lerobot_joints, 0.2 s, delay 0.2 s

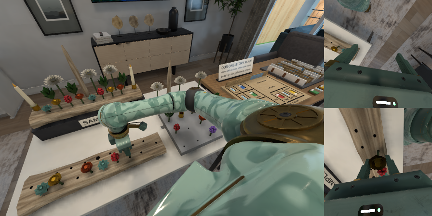R joints 61 34 -74 110 102 -117 39, 402 -127 108, 0 1 -100, -95 33 0, 43. L joints 137 90 -118 122 144 -128 79, 326 424 309, 0 0 -100, 0 100 0, 110. Torso joints 399. Base. Head -43 44. Camera 106 -56 606, 52 -49 -70, -68 -73 0
{"right_j1.pos": 60.9, "right_j2.pos": 33.5, "right_j3.pos": -73.6, "right_j4.pos": 109.6, "right_j5.pos": 102.3, "right_j6.pos": -117.3, "right_j7.pos": 39.1, "right_grip.pos": 39, "left_j1.pos": 136.6, "left_j2.pos": 90.1, "left_j3.pos": -117.9, "left_j4.pos": 122.5, "left_j5.pos": 143.6, "left_j6.pos": -127.9, "left_j7.pos": 79.0, "left_grip.pos": 100, "t1.pos": 398.8, "forward.pos": 0.0, "left.pos": 0.0, "turn_left.pos": 0.0, "pan.pos": -43.2, "tilt.pos": 44.3}

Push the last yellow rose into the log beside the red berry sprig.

{"right_j1.pos": 56.9, "right_j2.pos": 32.8, "right_j3.pos": -73.6, "right_j4.pos": 106.9, "right_j5.pos": 96.4, "right_j6.pos": -113.9, "right_j7.pos": 35.2, "right_grip.pos": 35, "left_j1.pos": 136.6, "left_j2.pos": 90.1, "left_j3.pos": -117.9, "left_j4.pos": 122.5, "left_j5.pos": 143.6, "left_j6.pos": -127.9, "left_j7.pos": 79.0, "left_grip.pos": 100, "t1.pos": 398.8, "forward.pos": 0.0, "left.pos": 0.0, "turn_left.pos": 0.0, "pan.pos": -43.1, "tilt.pos": 44.3}
